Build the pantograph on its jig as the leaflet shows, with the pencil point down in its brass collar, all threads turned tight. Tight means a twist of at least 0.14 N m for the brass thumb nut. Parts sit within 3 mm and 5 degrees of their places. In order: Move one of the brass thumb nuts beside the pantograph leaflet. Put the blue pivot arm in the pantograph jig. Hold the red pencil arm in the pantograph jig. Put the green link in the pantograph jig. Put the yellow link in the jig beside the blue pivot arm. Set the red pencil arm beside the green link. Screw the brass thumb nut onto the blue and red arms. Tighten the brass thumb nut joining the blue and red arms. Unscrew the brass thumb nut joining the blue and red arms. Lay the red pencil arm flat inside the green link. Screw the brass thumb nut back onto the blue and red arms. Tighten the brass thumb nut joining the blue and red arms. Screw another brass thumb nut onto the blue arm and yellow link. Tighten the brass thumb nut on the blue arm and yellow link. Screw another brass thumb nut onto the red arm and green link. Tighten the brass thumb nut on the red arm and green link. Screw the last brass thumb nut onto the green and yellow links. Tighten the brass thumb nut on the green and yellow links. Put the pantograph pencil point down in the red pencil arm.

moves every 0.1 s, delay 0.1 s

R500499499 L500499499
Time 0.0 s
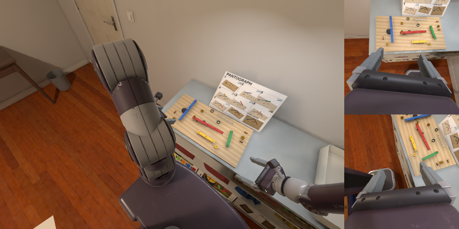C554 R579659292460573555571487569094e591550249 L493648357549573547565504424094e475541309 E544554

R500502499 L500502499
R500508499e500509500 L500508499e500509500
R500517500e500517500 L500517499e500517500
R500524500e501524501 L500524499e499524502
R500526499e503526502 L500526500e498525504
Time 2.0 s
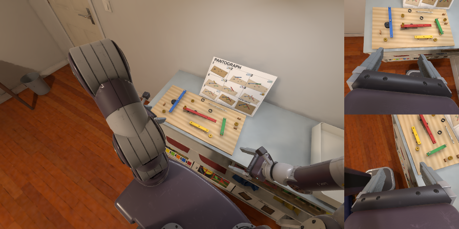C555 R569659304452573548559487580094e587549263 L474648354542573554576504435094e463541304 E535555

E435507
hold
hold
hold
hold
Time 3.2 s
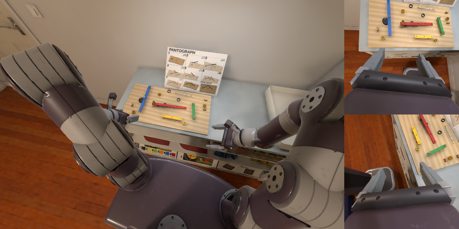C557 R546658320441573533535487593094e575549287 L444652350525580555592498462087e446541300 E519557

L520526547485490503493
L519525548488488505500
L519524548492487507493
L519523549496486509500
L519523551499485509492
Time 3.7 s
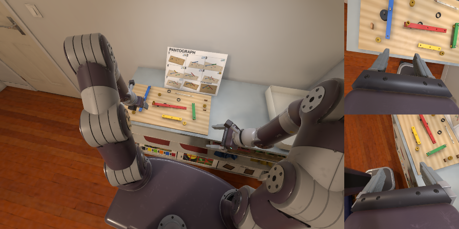C557 R546658320441573533535487593094e575549286 L454666375512592537598495480065e454550325 E519557

L518522552503485508500
L518522554507485508495
L519521554511486507500
L520520554515486505500
L520519555518487502500
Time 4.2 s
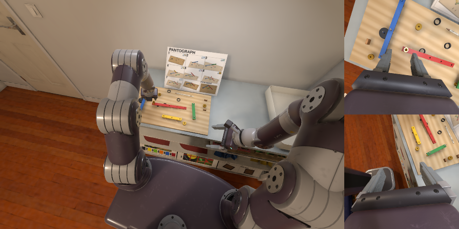C557 R546658320441573533535487593094e575549286 L463679402489590542599509507052e469570338 E519557

L520519554520488500500
L517517548520490498500
L514513538518492497500
L509506523513496497500
L504501511
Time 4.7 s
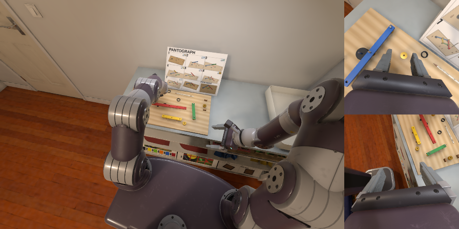C557 R546658320441573533535487593094e575549285 L472689427478575563596503529052e477599340 E519557

L502499504504500500500
hold
hold
hold
hold
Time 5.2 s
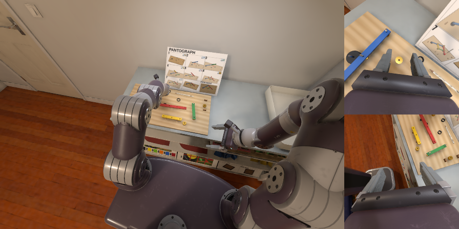C557 R546658320440573533535487593094e575549286 L473690431478570568595501530052e477604339 E519557

hold
hold
L499498499
hold
L500498498
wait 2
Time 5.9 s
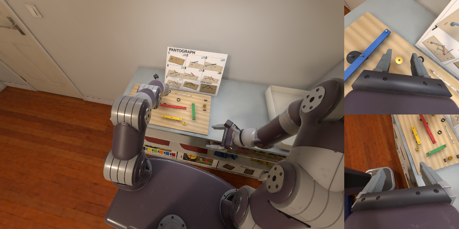C557 R546658320440573533535487593094e575549286 L473690430478570568595500530052e477604339 E519557

hold
L498507500500499500488
L497515501
L498519501
L499517501
L499517499
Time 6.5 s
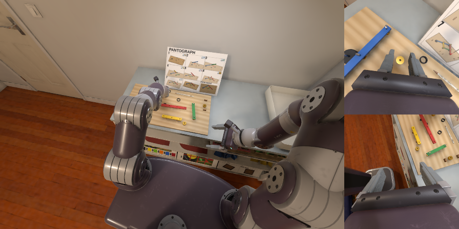C557 R546658320440573533535487593094e575549286 L473696431478570567595501531040e477609340 E519557

L500514499
L500509499
L500504499
L500501499
hold
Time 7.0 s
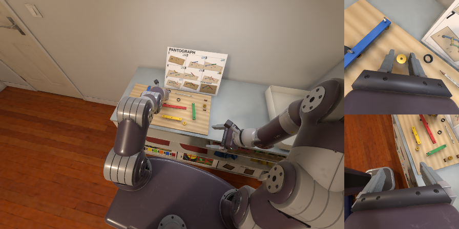C557 R546658320440573533535487593094e575549286 L472702431478570568595501531040e477615340 E519557

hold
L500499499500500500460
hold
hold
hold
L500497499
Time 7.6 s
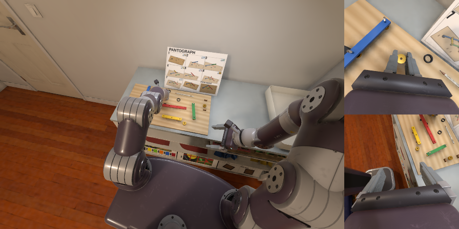C557 R546658320440573533535487593094e575549286 L472702431478570567595501531024e477616340 E519557

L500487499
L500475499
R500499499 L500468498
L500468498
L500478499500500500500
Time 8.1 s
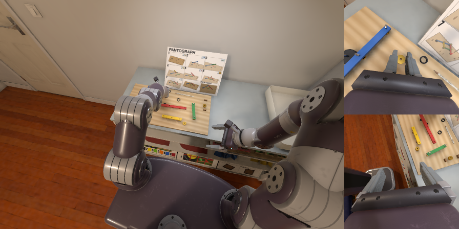C557 R546658320440573533535487593094e575549286 L473694431478570568595500531024e477608339 E519557

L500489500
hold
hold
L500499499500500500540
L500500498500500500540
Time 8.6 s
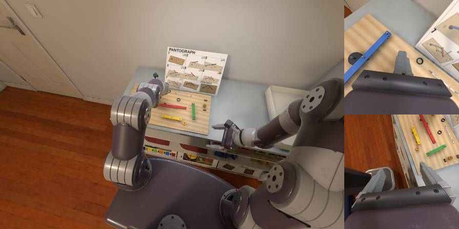C557 R546658320440573533535487593094e575549286 L473688431478570568595500531000e477603339 E519557

L501502498500500500540
L501503498500500499519
L501502498
L501501498
hold
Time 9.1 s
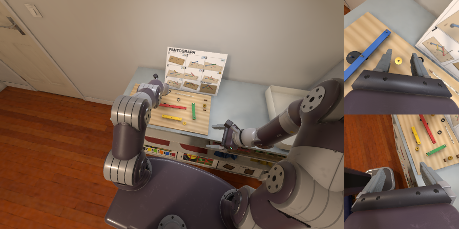C557 R546658320440573533535487593094e575549286 L473690431479570568595500531052e477604339 E519557

hold
hold
L498507499500500500488
L497515500500500501500
L497519500
L498518500
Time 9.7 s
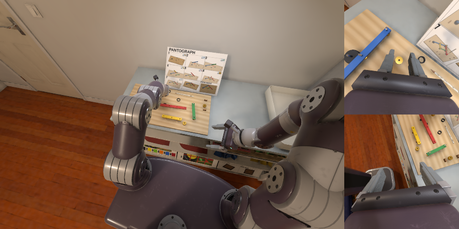C557 R546658320440573533535487593094e575549286 L473693431478571567595500531040e477607340 E519557

L499517499
L500515499501500500500
L500509499
L500505499
hold
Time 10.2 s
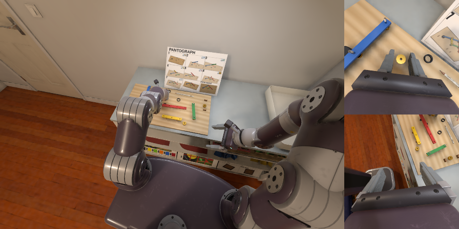C557 R546658320440573533535487593094e575549286 L472702431478570568595500531040e477615340 E519557

hold
hold
L500499499500500500460
hold
hold
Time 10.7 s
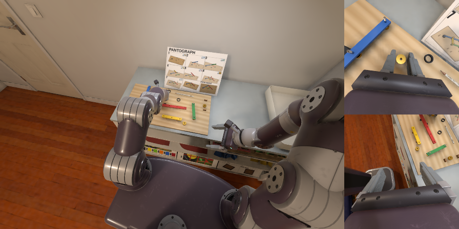C557 R546658320440573533535487593094e575549286 L472702431478570568595500531024e477616340 E519557

hold
L500492498
L500481498
L500471499
L500467499
L500472499
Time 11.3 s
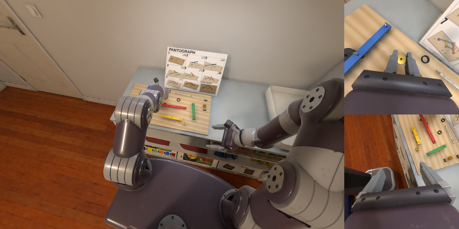C557 R546658320440573533535487593094e575549286 L472696431478570568595500531023e477610339 E519557

L500483499
hold
hold
L500498499
hold
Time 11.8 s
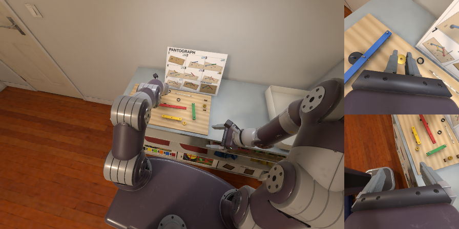C557 R546658320440573533535487593094e575549286 L472689431478570568595501531023e477603339 E519557

hold
L499501505
L499503511
L498505513
L498504513
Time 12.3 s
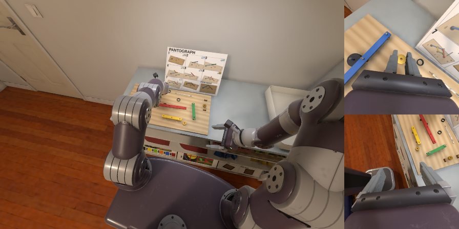C557 R546658320440573533535487593094e575549286 L472689433478570568595501531023e477604341 E519557

L499504513
L499503513
L499504513
L499504513
L499507512
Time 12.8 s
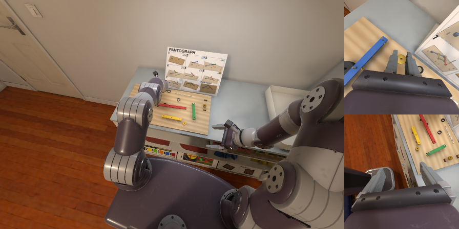C557 R546658320440573533535487593094e575549286 L471692441478570567595501531023e477609347 E519557

L499509510
L500508506
L500504502
L500501499
hold
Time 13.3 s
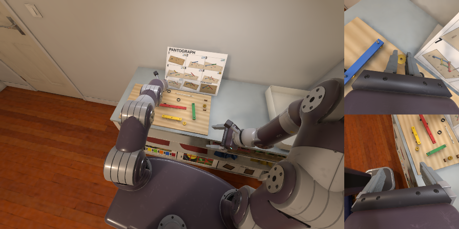C557 R546658320440573533535487593094e575549285 L471697445478570568595501531023e477616349 E519557

hold
L500499499
hold
hold
L500503499
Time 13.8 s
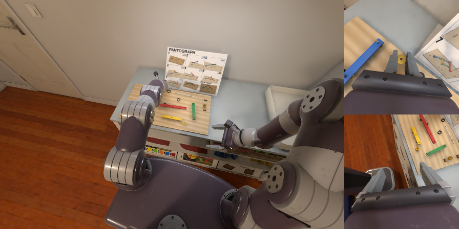C557 R546658320440573533535487593094e575549286 L471697445478570568595501531023e477616349 E519557

L500507499
L499511499
L500511499
L500507499
L500502499
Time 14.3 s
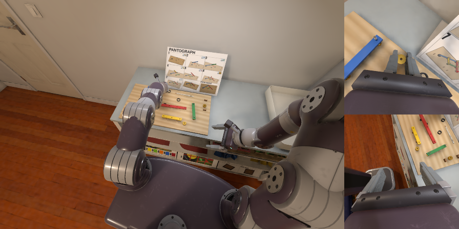C557 R546658320440573533535487593094e575549286 L471702445478570568595501531023e477621349 E519557

hold
hold
L500498498500500499511
hold
hold
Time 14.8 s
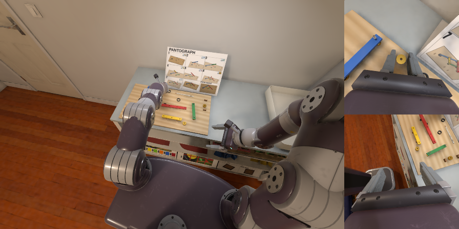C557 R546658320440573533535487593094e575549286 L471702445478570568595500531034e477621349 E519557

L500499499
L500497499
L500485499
L500472499500501501500
L499467498500503504500
L497471496498507508500
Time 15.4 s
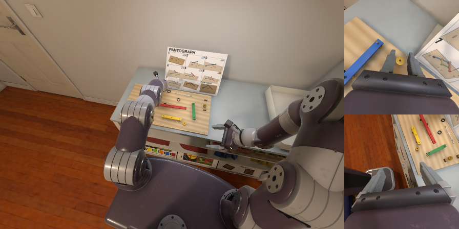C557 R546658320440573533535487593094e575549286 L471695445478570568595501530034e477616349 E519557

L496481494496514516500
L494492493495519523503
L493498492494522527500
L493498492494524528500
L493497491494525528500
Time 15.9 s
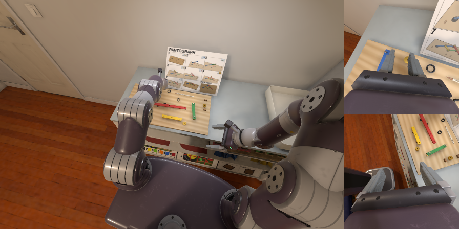C557 R546658320440573533535487593094e575549286 L468689443474567569593537500037e477607348 E519557

L493498491494524528500
L493498491493523528500
L494499492493523529503
L494499492492523529500
L494498492492523528500
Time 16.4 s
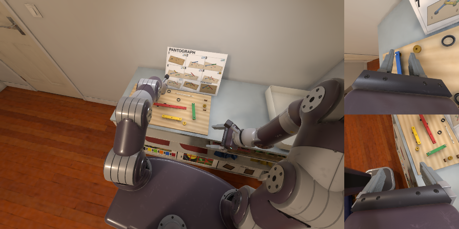C557 R546658320440573533535487593094e575549286 L465689439471562573554574459040e476605347 E519557

L493497492492523528500
L493498491492523528500
L493498492493523529500
L494499491492523529503
L494499492492523529500
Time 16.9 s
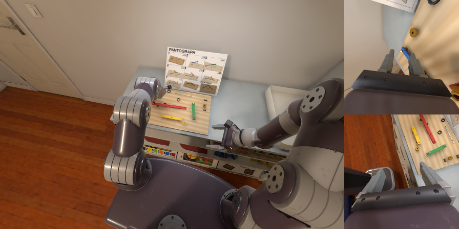C557 R546658320440573533535487593094e575549286 L462688435471558576489577438041e475602346 E519557

L494498492492522528500
L494499492492522528500
L494498492492522529500
L494498492492522529500
L494498492492522529503
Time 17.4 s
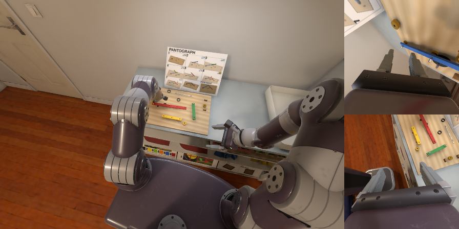C557 R546658320440573533535487593094e575549286 L459688431473555579431546444043e473599346 E519557

L495499492492523529500
L495498492493523529500
L494498492493522529500
L494499491492522529500
L495499491492523529500
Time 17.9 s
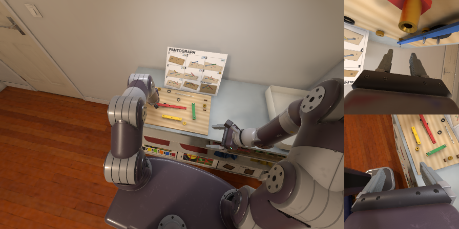C557 R546658320440573533535487593094e575549286 L457688427477553582403493477046e470597346 E519557

L495499492493523529503
L495499492494523529500
L495499492494523529500
L495499491493523529500
L495499492493523529500
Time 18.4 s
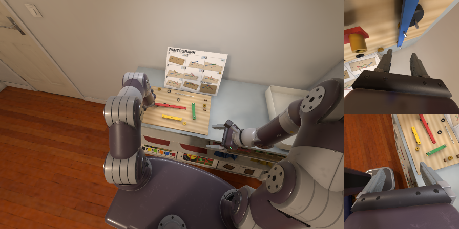C557 R546658320440573533535487593094e575549286 L454688423483553583420444519049e466595345 E519557

L495499492494523528500
L495499492495524528503
L495499491495524528500
L495499491495524528500
L496499491495525528500
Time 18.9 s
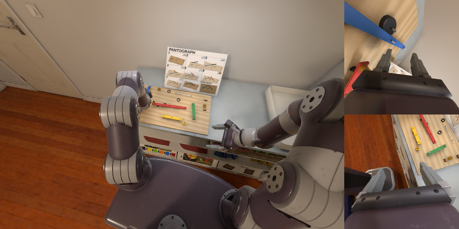C557 R546658320440573533535487593094e575549286 L452688419491555583473419551052e461592344 E519557

L495499491496525528500
L495500491496525528500
L495499492497525528500
L496499491497526527500
L496500491497526527500
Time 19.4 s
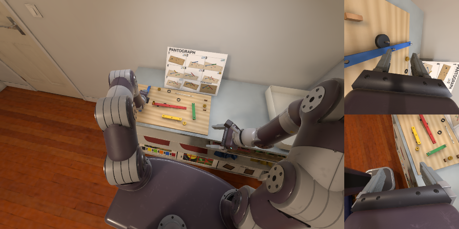C557 R546658320440573533535487593094e575549286 L449688415498559581540426554052e456590343 E519557

L496500491497526527500
L495499491497527526500
L496499491498527525500
L496500490499528525500
L496499490499528525500
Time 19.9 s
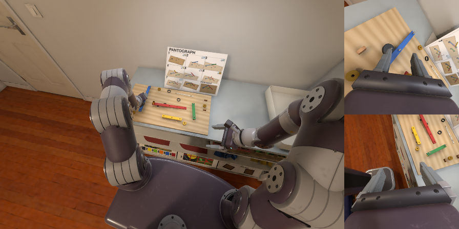C557 R546658320440573533535487593094e575549286 L447689410507564576588460525052e450587341 E519557

L495499491499527524500
L496500492499524522500
L497500493499521518500
L498499495499513511500
L499499497500506505500
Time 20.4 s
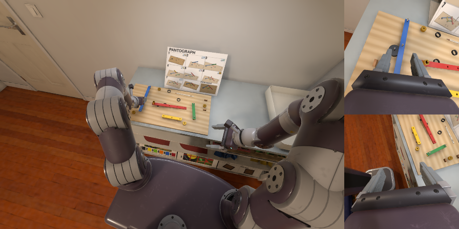C557 R546658320440573533535487593094e575549286 L445689406513570571599498484052e446585339 E519557

hold
hold
hold
L501507499499500500488
L501515499
L501519499500501500500
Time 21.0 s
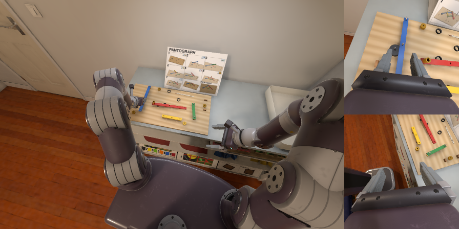C557 R546658320440573533535487593094e575549286 L444690406513570570598501481040e446586339 E519557

L501519499
L500517499
L500515498
L500509498
L500504499
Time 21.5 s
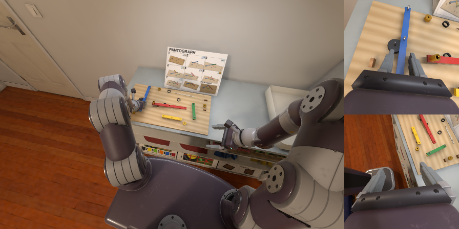C557 R546658320440573533535487593094e575549286 L445700406514570570598500480040e445595341 E519557

L500501499
hold
hold
L501499499500500501460
hold
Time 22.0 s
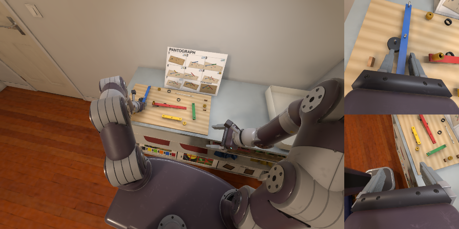C557 R546658320440573533535487593094e575549286 L445702406514570570598501480040e445597341 E519557

L500498499500500500500
L500498499
L500492499
L500481499
L501471499
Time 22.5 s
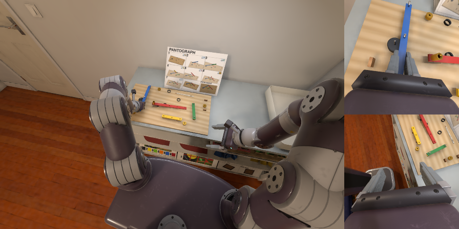C557 R546658320440573533535487593094e575549286 L445700406514571569598501480019e445596341 E519557

L501466498
L501472498
L500484500
L500494500
hold
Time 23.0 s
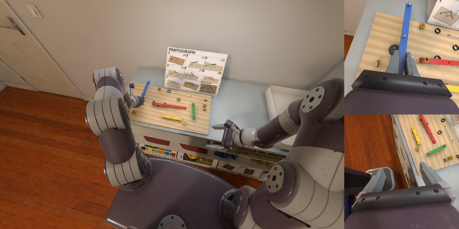C557 R546658320440573533535487593094e575549286 L445688406513571569598501480019e446584338 E519557

hold
hold
L504498504501507500500
L507498509501514500500
L508499512500519500500
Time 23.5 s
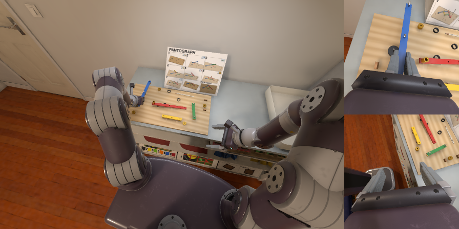C557 R546658320440573533535487593094e575549286 L445688407518570569597501474019e446584339 E519557

L508499512500521500500
L508499512501522499500
L509499511501522499500
L509499511501522499500
L508499511501522500500
